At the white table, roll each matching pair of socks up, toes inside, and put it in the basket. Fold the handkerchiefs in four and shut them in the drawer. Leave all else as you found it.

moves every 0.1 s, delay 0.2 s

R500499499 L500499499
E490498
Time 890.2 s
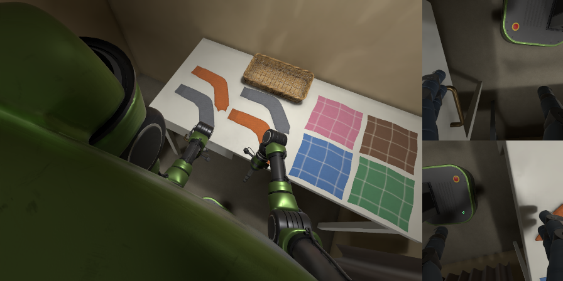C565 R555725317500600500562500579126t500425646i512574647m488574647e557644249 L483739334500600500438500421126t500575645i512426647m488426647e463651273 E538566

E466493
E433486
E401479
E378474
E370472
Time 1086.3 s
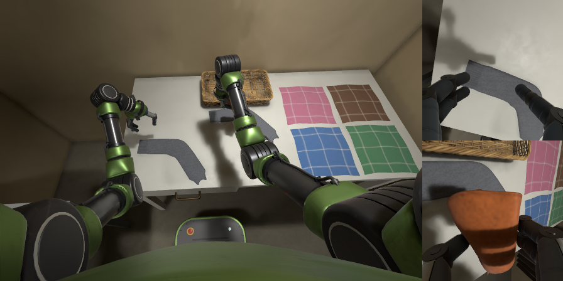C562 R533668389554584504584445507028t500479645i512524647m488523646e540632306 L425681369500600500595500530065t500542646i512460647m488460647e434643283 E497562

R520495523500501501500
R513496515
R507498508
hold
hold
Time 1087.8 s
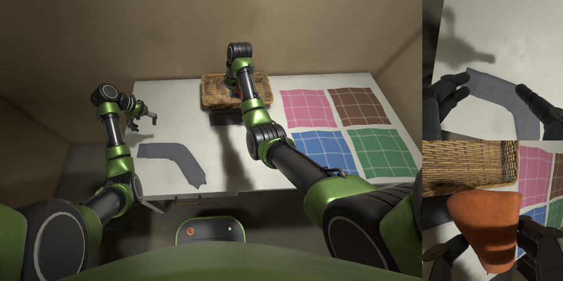C562 R543666403553584503584446505028t500479645i512524647m488523646e544624317 L425681371500600501595499530065t500542646i512460647m488460647e434643283 E497562

B548500500
B547500501
B543500501
B537499500
B531499500
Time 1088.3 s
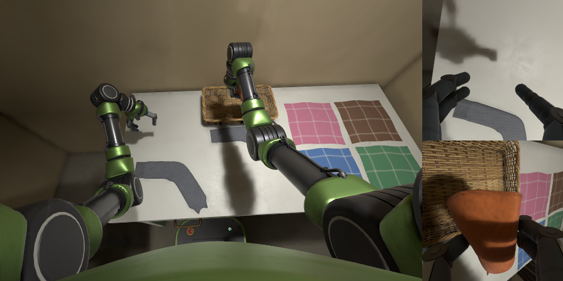C562 R543666401553584503584447505028t500479645i512524647m488523646e544624314 L425681369500600500595500530065t500542646i512460647m488460647e434643280 E497562

B522500500
B511500500
hold
hold
hold
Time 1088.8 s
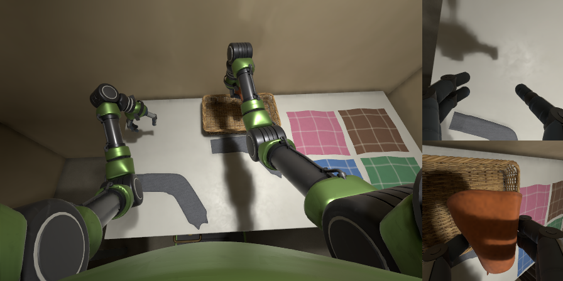C562 R543667400553584503584446506028t500479645i512524647m488523646e544624314 L425682368500600500595500530065t500542646i512460647m488460647e434643280 E497562

hold
hold
hold
hold
hold
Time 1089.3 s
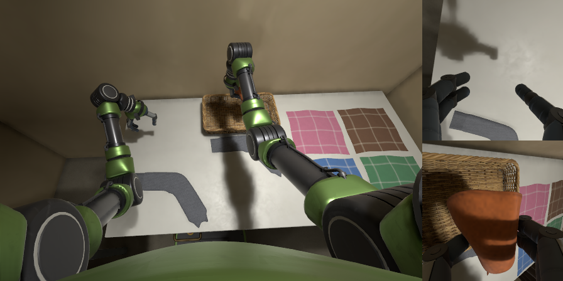C562 R543666402553584503584446505028t500479645i512524647m488523646e544624317 L425681369500600500595500530065t500542646i512460647m488460647e434643283 E497562

hold
hold
hold
hold
hold
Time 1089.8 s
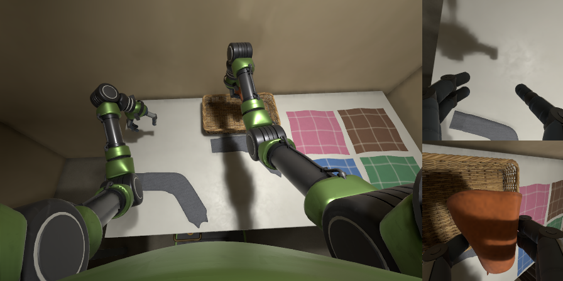C562 R543666402553584503584446505028t500479645i512524647m488523646e544624317 L425681369500600500595500530065t500542646i512460647m488460647e434643283 E497562

R501500498
R501502498500500499500
R501508498500500498500
R501515499500500497500
R502522499501500495500
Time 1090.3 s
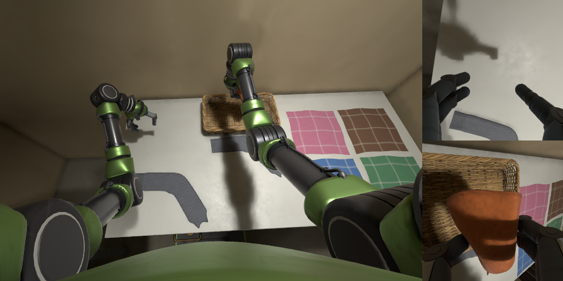C562 R543667401554584503584446505028t500479645i512524647m488523646e544624316 L425681369500600500595500530065t500542646i512460647m488460647e434643283 E497562

R503528499501500494500
R503531499501500493500
R505531499501499493500
R507528499501499494500
R511524499500500495500
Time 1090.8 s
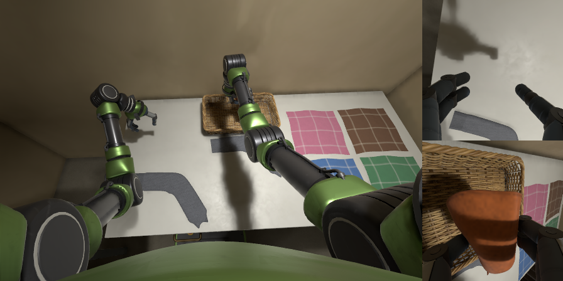C562 R544678402561579503579439505028t500479645i512524647m488523646e543624316 L425681369500600500595500530065t500542646i512460647m488460647e434643283 E497562

R514520499500500496500
R516517499500500497500
R517516499501500497500
R517514500501500497500
R517512500
